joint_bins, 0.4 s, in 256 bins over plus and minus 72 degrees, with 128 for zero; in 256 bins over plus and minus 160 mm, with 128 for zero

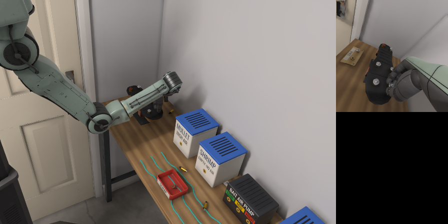R joints 23 28 84 35 -96 -62, 657 -110 118, -1 0 -100, 67 75 0, 8, tips 20 42 148, 31 68 150, 9 70 150, -13 48 73. Torso joints 749. Base. Camera -297 -787 1014, 66 43 -62, 60 -79 9

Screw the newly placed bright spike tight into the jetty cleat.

121 113 152 100 148 186 0 128 128 128 128 128 128 128 128 128 128 128 126 128 128 128 128
